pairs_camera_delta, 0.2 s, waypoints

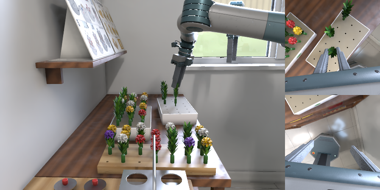R 478 -192 1226, 1 97 23, 50 -20 84, 128. L 178 -53 1210, -19 89 41, 70 -17 70, 27. Base. Camera 401, -1 -97 -23

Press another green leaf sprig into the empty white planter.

R: position x=+0 y=+0 z=+0 | L: position x=+0 y=+7 z=+2 grip=-4 | base forward=+0 left=+0 turn_left=+0.0
